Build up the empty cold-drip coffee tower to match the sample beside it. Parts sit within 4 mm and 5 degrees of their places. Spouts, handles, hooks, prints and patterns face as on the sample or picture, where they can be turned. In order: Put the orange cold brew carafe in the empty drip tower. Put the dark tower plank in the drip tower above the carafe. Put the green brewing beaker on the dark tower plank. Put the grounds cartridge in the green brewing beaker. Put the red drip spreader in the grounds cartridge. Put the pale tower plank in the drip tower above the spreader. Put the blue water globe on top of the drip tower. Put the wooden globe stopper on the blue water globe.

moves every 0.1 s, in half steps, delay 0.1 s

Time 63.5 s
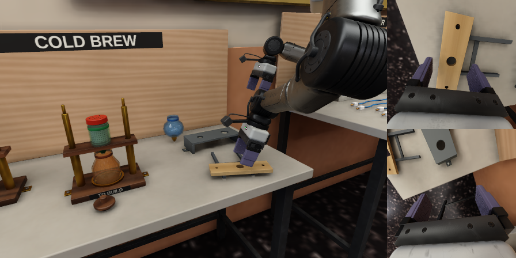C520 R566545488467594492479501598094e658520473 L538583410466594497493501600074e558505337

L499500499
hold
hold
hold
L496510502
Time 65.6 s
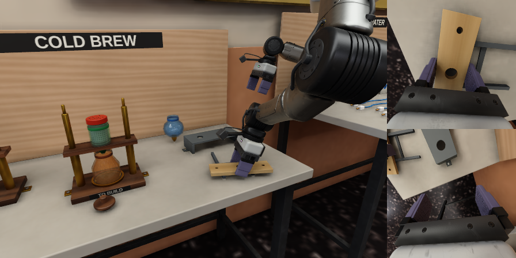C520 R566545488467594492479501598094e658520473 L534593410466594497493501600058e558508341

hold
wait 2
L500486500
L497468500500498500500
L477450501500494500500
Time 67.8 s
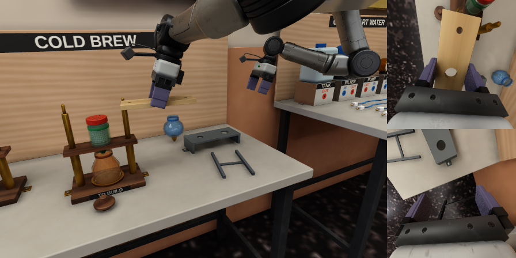C520 R566545488467594492479501598094e658520473 L473533399467594491474500597058e527480332

L399458491500492500500
L397470497500490500500
L395484501501488501500
L403502508500488503500
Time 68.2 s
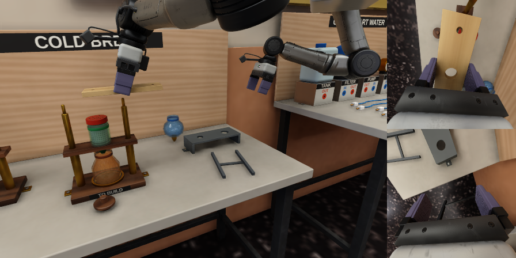C520 R566545487467594492479501598094e658520473 L448524397468594488467500594058e516480343

L415516511499490501500
L444526510499492501500
L472526507499494501500
L490516502
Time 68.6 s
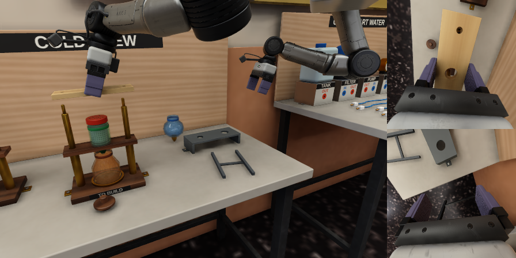C520 R565545488467594492479501598094e658520473 L433526399469594486460500592058e511482353

L499506501
hold
hold
hold
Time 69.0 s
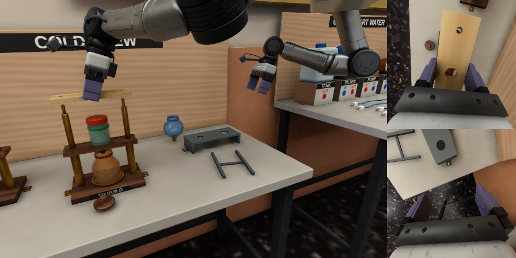C520 R566545488467594492479501598094e658520473 L432529399469594486459500591058e510483355

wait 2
L499506499
L499512499501498501500
L500514500
L500512500
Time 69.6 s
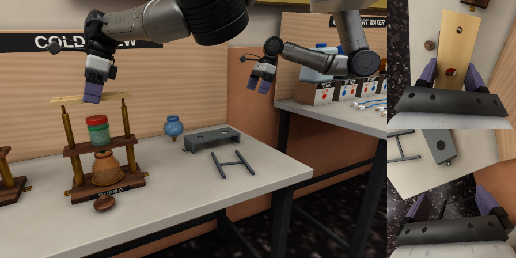C520 R566545488467594492479501598094e658520473 L432531399468594486459500591058e510483355

L500512500
L500516500
L500520500
L500520500
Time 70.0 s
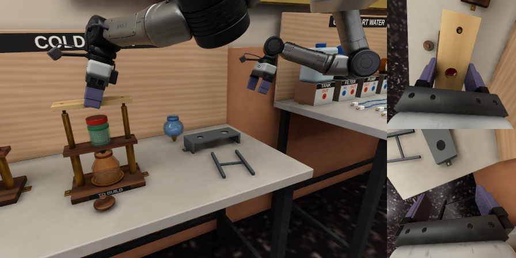C520 R566545488467594492479501598094e658520473 L432534399468594486459500591058e511485356

L500516500
L500512500
hold
L500502500
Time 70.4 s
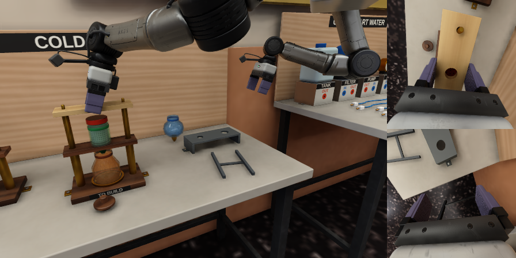C520 R566545488467594492479501598094e658520473 L432537399468594486459500591058e511485356

hold
hold
L500500500500500500514
hold
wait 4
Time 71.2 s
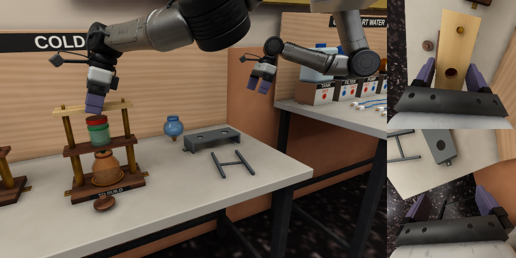C520 R566545488467594492479501598094e658520473 L432537399468594486459500591070e511485356

hold
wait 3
L504486501
L509470505500502500500
L517448511500504500500
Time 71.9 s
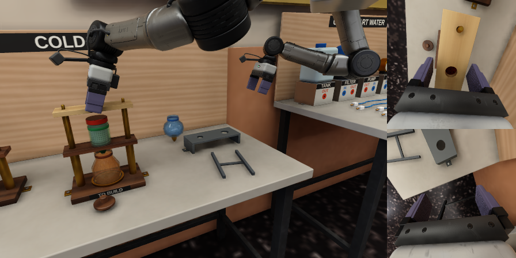C520 R566545488467594492479501598094e658520473 L432535399468594486459500591072e511485356

L526432519500504500500
L541430533500508500500
L553442549500510500500
L560474564500512500500
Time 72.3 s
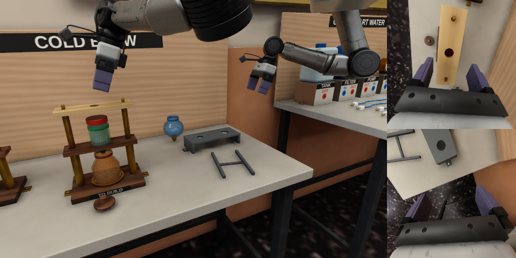C520 R566545487467594492479501598094e658520473 L439521404467594487463500593072e511482352

L562508577500514500500e505528524
L558534581500516500500
L552546582500516500500
L548550580500516500500
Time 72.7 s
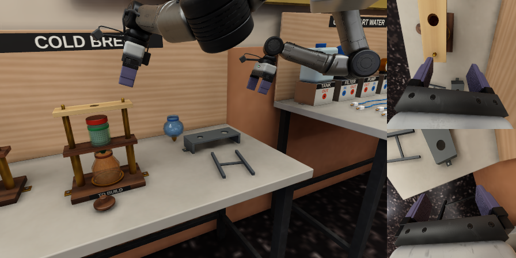C520 R566545488467594492479501598094e658520473 L452524420465593491473500596072e512486355

L544552582500518500500
L543552583499518501500
L543550583500518503500
L541548585501520501500
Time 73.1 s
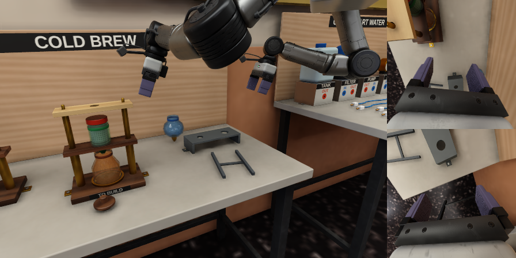C520 R566545488467594492479501598094e658520473 L463536441463593496488500599072e514495368

L541548585500520500500
L541544588499520501500
L540542589500522503500
L541542588501524501500e515526563
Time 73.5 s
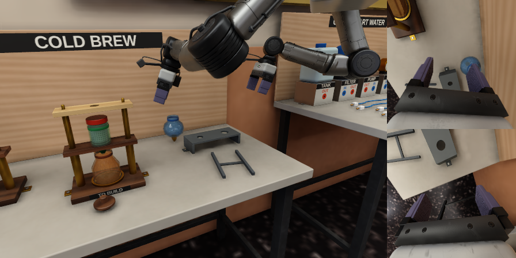C520 R566545488467594492479501598094e658520473 L471546459462593501503500600072e515501381

L541544585501524501500
L537546575500522503500
L529546563500520503500
L516538542500516500500
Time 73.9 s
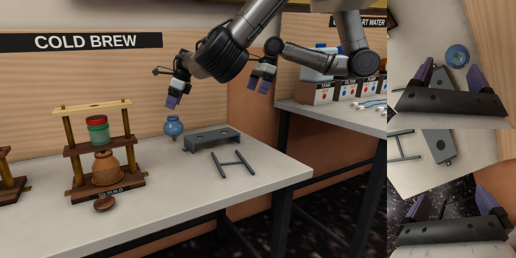C520 R566545488467594492479501598094e658520473 L479555474462592507518500598072e518504391

L505528521500512500500
L499514507
hold
L500500500
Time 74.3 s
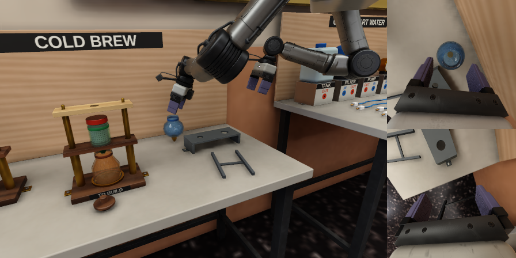C520 R566545488467594492479501598094e658520473 L480560479462592510525500597072e519506396

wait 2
L496512502
L490526505
L488538508
L485542505
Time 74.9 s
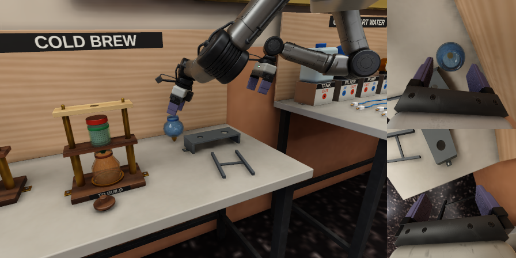C520 R566545488467594492479501598094e658520473 L478563479462592509525500597072e520506399

L486536503
L489526503
L494514503
hold
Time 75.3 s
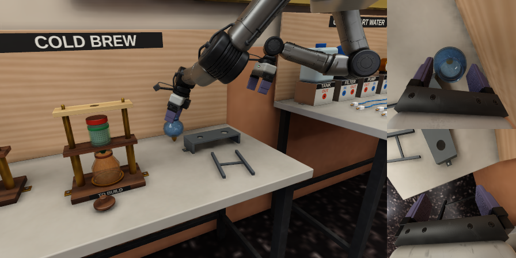C520 R566545488467594492479501598094e658520473 L476570480462592509525500597072e521506401

hold
hold
L500500500500500500465
hold
hold
